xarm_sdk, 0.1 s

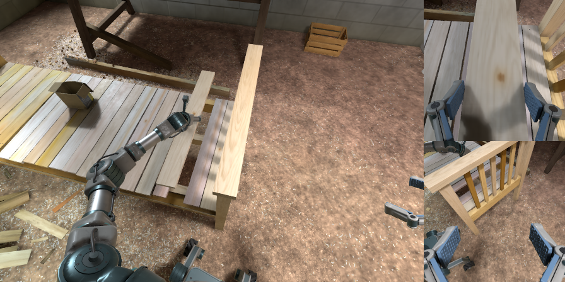R 505 -289 1019, 39 70 -60, 87 -49 -1, 96. L 731 408 679, 71 15 -69, 21 -98 1, 83. Base. Head 26 57. Camera 193 31 1466, 48 23 -84, 43 -90 0
right.set_servo_cartesian([504.6, -289.4, 1018.7, -179.3, -53.1, 59.9])
right.set_gripper_position(850)
left.set_servo_cartesian([731.2, 408.4, 679.2, 179.4, -46.7, 12.6])
left.set_gripper_position(732)
base.move(0.0, 0.0, 0.0)
head.move(25.7, 57.3)

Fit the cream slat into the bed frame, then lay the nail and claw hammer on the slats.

right.set_servo_cartesian([503.7, -289.7, 999.0, -179.1, -53.2, 59.9])
left.set_servo_cartesian([730.7, 408.1, 661.4, 179.4, -46.8, 12.7])
left.set_gripper_position(646)
